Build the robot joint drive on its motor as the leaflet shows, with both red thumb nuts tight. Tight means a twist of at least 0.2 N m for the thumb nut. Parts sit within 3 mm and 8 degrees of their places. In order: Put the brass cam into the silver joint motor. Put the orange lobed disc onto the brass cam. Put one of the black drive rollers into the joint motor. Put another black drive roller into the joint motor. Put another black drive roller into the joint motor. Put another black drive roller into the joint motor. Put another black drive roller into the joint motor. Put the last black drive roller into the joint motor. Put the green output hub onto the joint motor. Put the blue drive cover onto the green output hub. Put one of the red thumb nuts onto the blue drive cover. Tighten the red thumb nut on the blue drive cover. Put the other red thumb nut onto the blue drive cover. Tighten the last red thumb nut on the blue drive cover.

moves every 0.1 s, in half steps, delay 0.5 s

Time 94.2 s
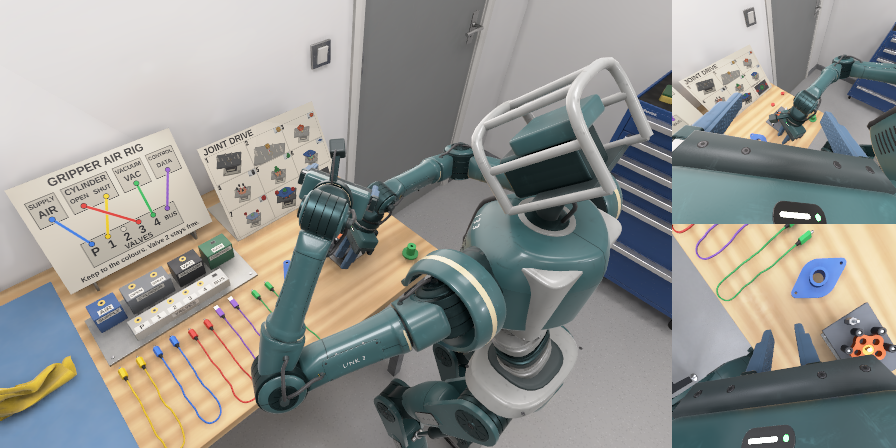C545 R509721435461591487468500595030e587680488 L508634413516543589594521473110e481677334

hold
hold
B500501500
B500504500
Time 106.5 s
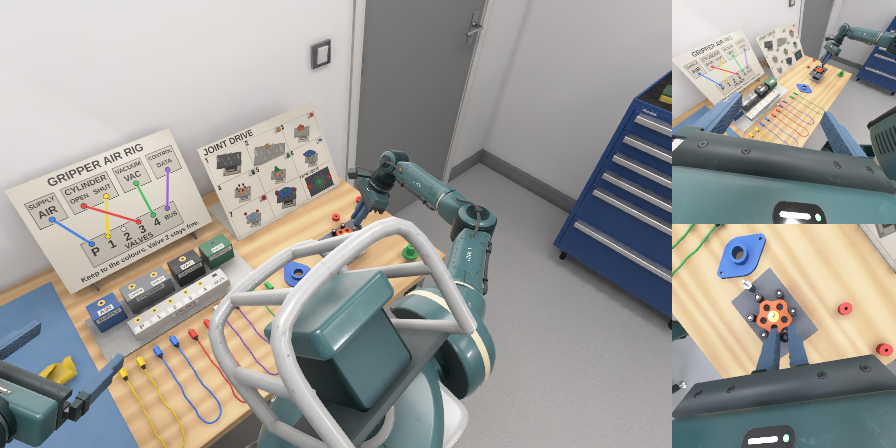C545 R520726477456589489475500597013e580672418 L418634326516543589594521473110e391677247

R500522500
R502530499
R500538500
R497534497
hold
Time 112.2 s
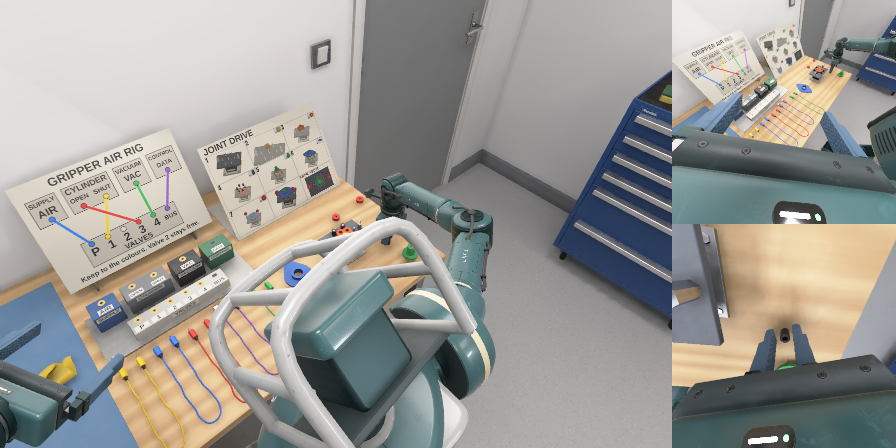C545 R545750481499600501551500586023e580674417 L418634326516543589594521473110e391677247

R499496498512530516500
R499498498513530515500
R498498501515530514500
R500496503516530513500
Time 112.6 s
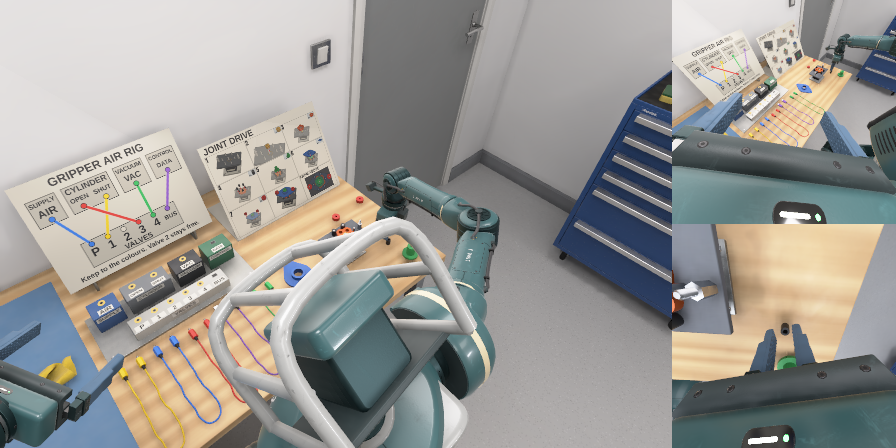C545 R545744481496600503555500583023e583672416 L418634326516543589594521473110e391677247

R501496502516530513500
R503496500515530511500
R503496500516530510500
R503498500518530508500
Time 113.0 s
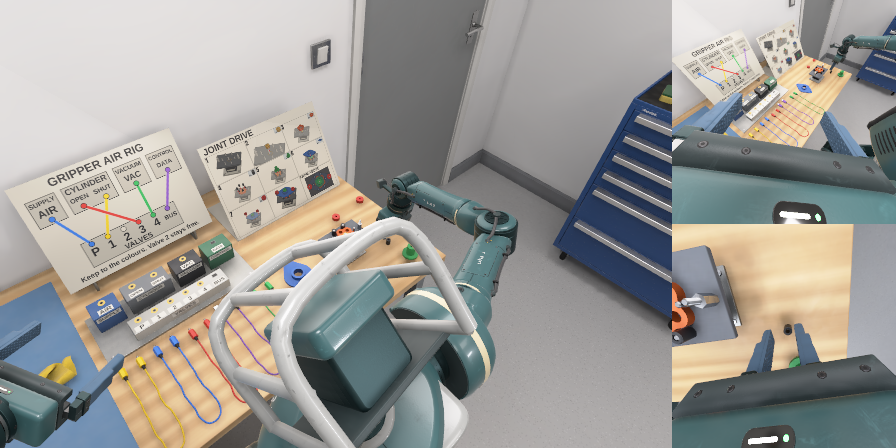C545 R545743481487598514573500569029e591671412 L418634326516543589594521473110e391677247

R503498500518530508500
R503496500518530508500
R503498500518530506500
R503508500514522504500
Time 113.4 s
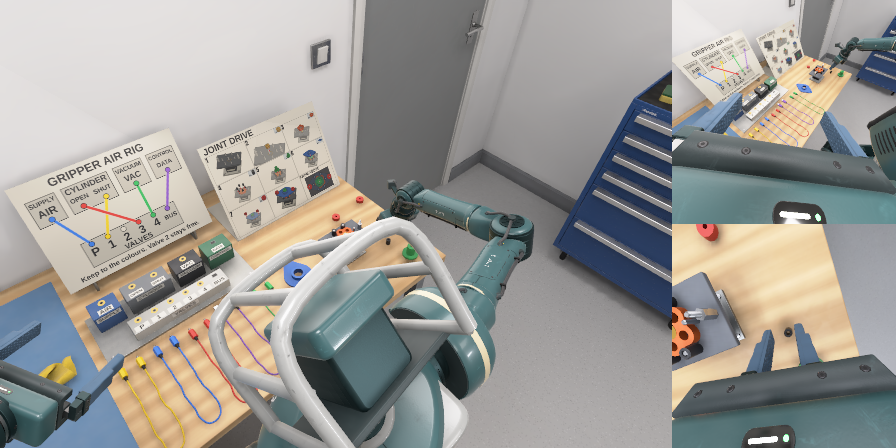C545 R545742482483594530587500550029e598669408 L418634326516543589594521473110e391677247

R501518502508514503500
R500514500
hold
hold
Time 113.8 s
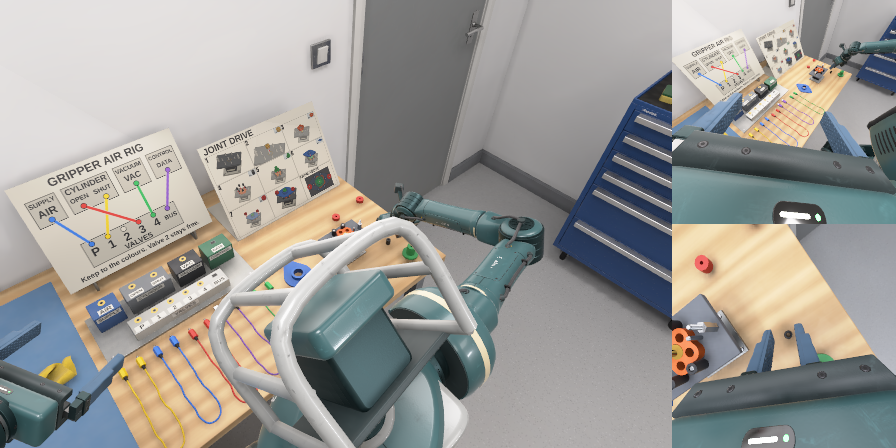C545 R546741482487588546596500529029e601668405 L418634326516543589594521473110e391677247

hold
R503512503
R504524505
R501528502
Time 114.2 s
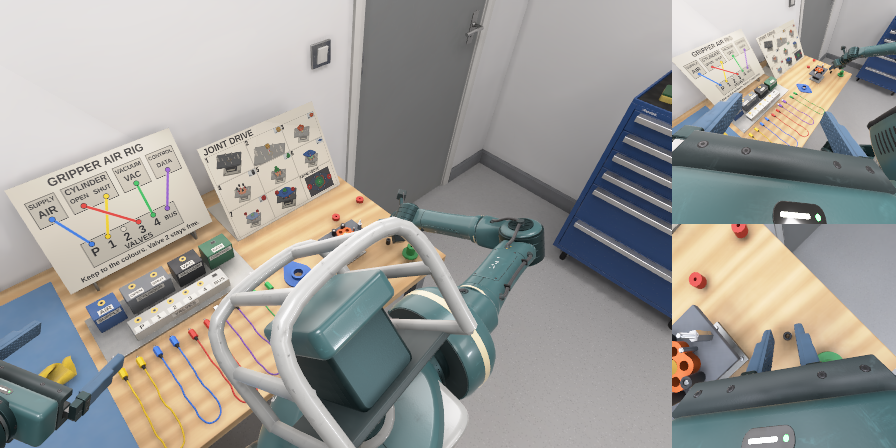C545 R546743482491584554599500517029e601668405 L418634326516543589594521473110e391677247

R500524500
R500514500
hold
hold
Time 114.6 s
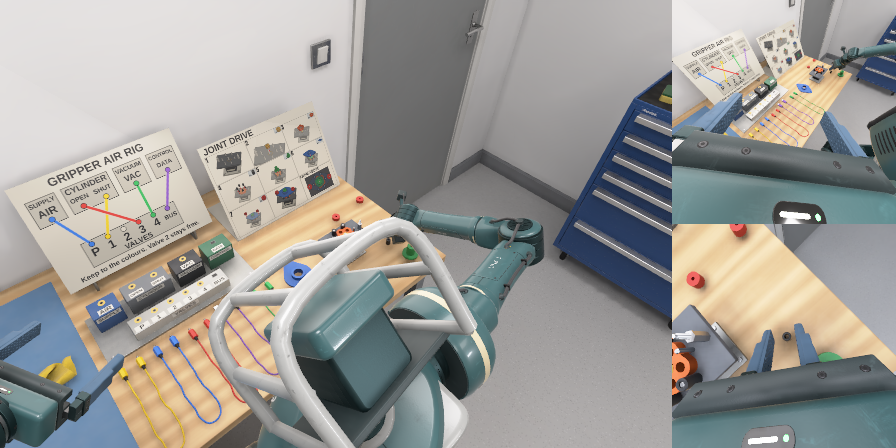C545 R547745482491584553599500517029e601668405 L418634326516543589594521473110e391677247

R502500499500500500470
hold
hold
hold
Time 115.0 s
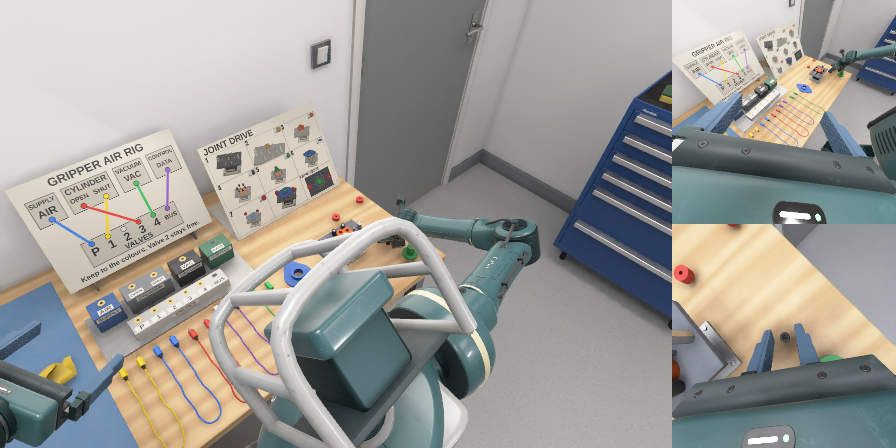C545 R547749483491584553599500517029e600670406 L418634326516543589594521473110e391677247

hold
hold
hold
hold
